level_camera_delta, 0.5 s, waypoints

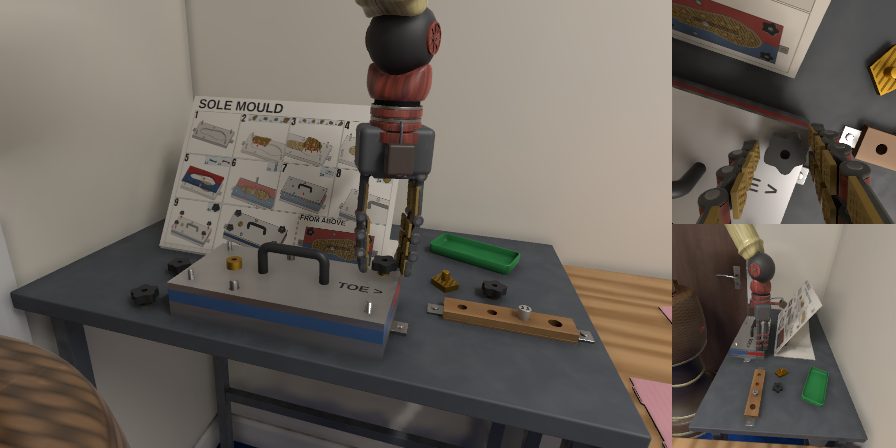R 75 240 518, 0 100 0, 100 0 7, 44. Camera 320, 1 35 94, 100 -3 0

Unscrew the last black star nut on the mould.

R500500500501533500479
